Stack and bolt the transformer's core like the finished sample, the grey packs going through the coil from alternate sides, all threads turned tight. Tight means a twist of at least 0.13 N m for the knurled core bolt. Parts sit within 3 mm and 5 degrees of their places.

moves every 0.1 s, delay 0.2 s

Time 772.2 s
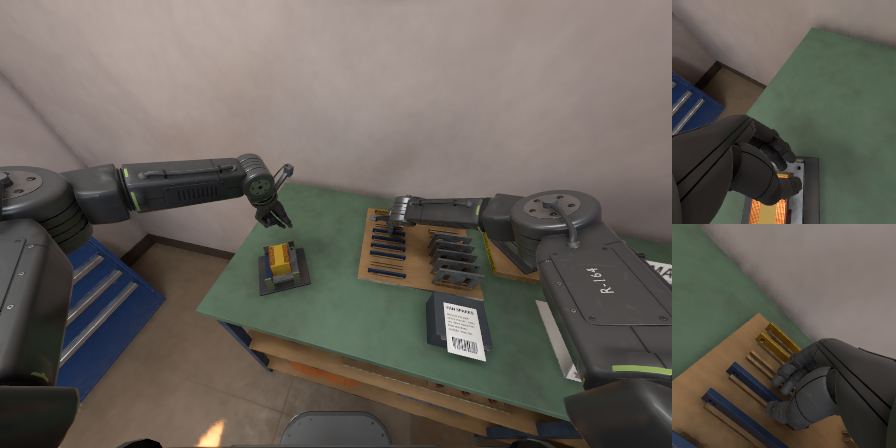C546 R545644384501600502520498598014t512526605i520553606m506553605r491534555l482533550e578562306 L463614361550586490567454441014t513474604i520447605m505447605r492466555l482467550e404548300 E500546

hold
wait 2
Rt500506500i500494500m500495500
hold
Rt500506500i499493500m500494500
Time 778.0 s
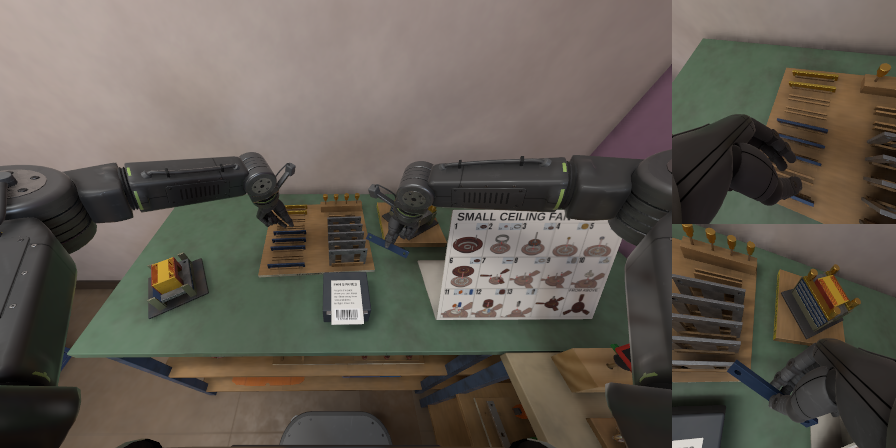C546 R533613344470590468548543577001t513532604i521545606m506546605r492536547l481535542e596541297 L465614362550586490567454441014t513474604i520447605m505447605r492466555l482467550e407548301 E500546

L508500504502504502500
L512501507503507504500
L517501509504510506500
L521501511505513508500
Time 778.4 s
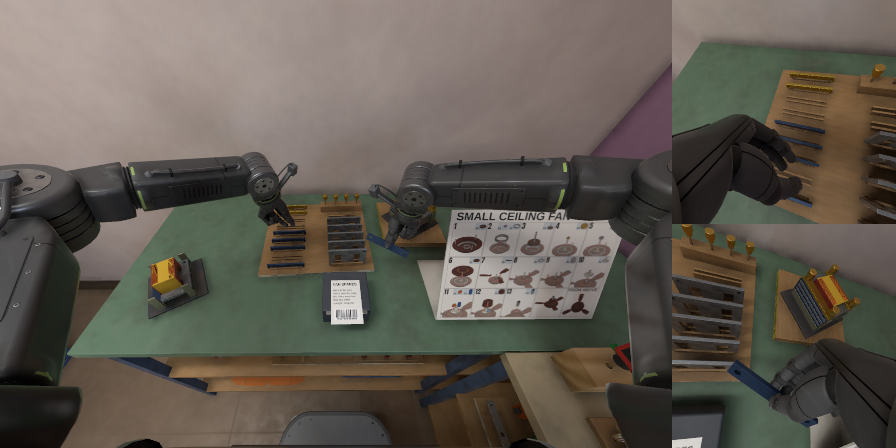C546 R533613344470590468548543577001t513532604i521545606m506546605r492536547l481535542e596541297 L466614363549587490566456439014t513474604i520447605m505447605r492466555l482467550e407548301 E500546

L523500514507516509500
L524500515507517509500
L524501515508518510500
L525501515508518510500
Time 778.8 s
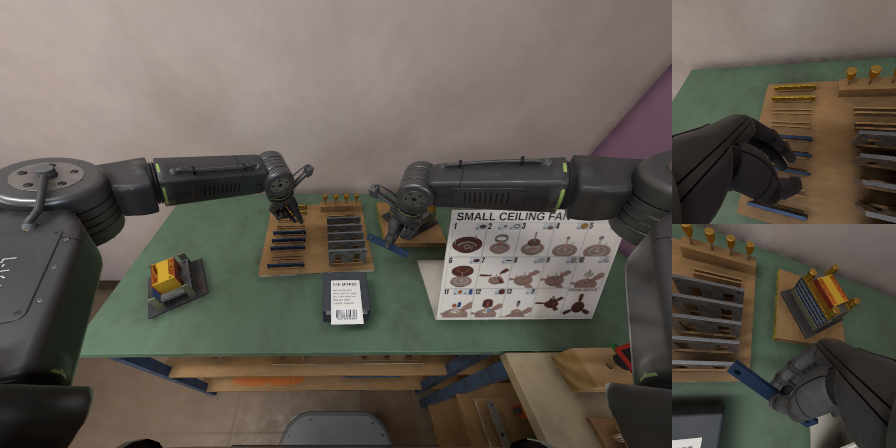C546 R533613344470590468548543577001t513532604i521545606m506546605r492536547l481535542e596541297 L471615366541591488560464429014t513474604i520447605m505447605r492466555l482467550e414548305 E500546

L527501515508519510500
L530502516507519510500e530499509
L533502517507519510500e533501509
L536503518508519510500
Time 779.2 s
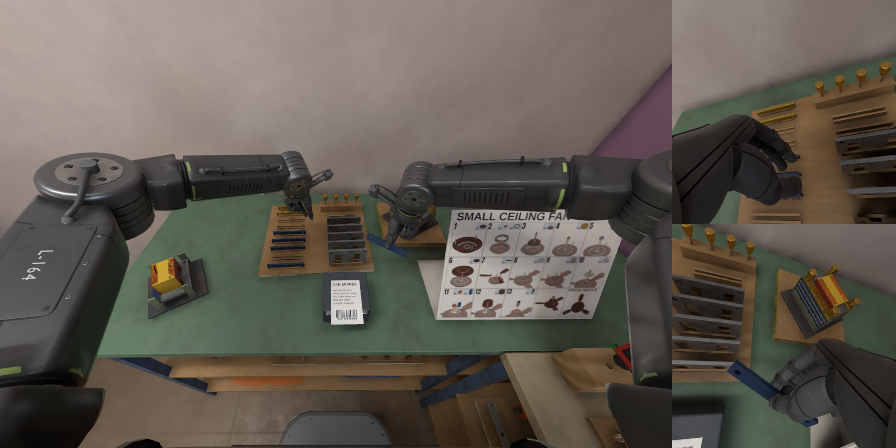C546 R533613344470590468548543577001t513532604i521545606m506546605r492536547l481535542e596541297 L479615372527595489547477415014t513474604i520447605m505447605r492466555l482467550e423548309 E500546

L539503518508519510500
L540505517508518510500
L540504516507516509500
L536504515506514508500
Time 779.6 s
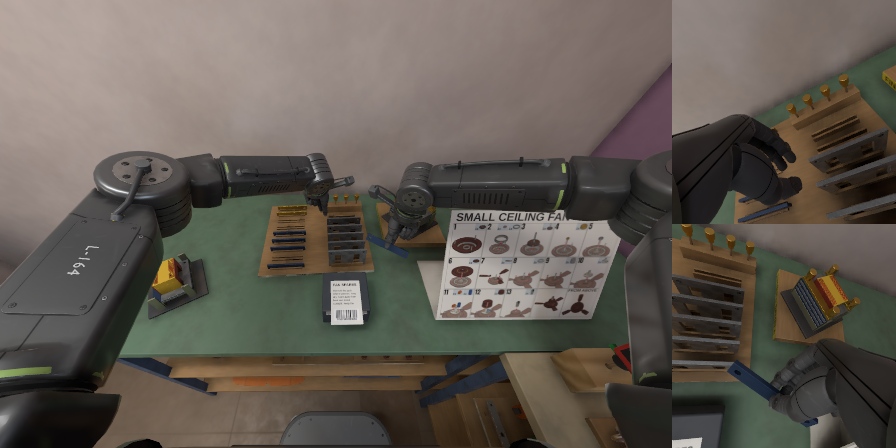C546 R533614344470590468548543577001t513532604i521545606m506546605r492536547l481535542e595541297 L491617379512599493526490404014t513474604i520447605m505447605r492466555l482467550e435550312 E500546

L532503512505512506500
L524503509504509505500
L518502506503507503500
hold
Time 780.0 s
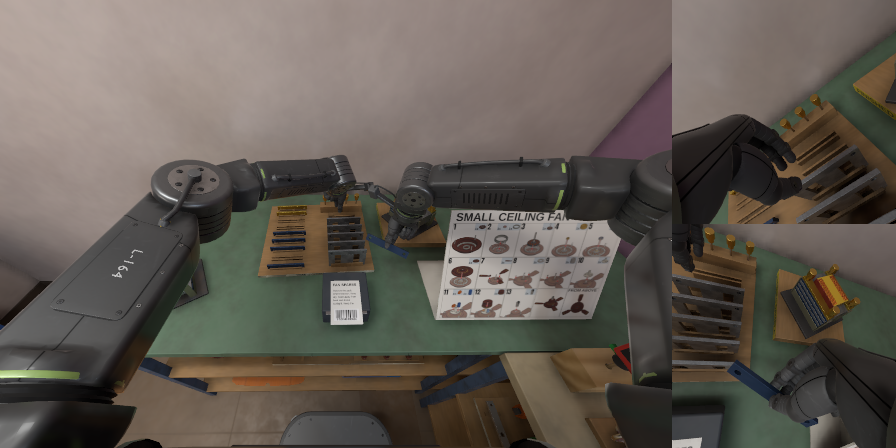C546 R533614343470590468548543577001t513532604i521545606m506546605r492536547l481535542e595541297 L503618384502600498510497401014t513474604i520447605m505447605r492466555l482467550e449553313 E500546

L505500501
L502500500501500500500
hold
Rt502514495i497491496 L501500499
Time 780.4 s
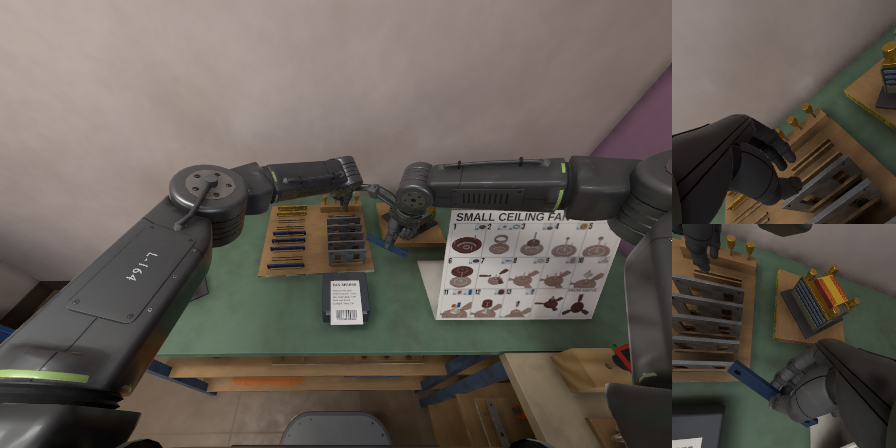C546 R533613343470590468548543577001t513532604i521545606m506546605r492536547l481535542e595541297 L506619386500600500505500400014t513474604i520447605m505447605r492466555l482467550e454555312 E500546

hold
L501503499
L500509499
L500518499e502508500
L500527499501500500500
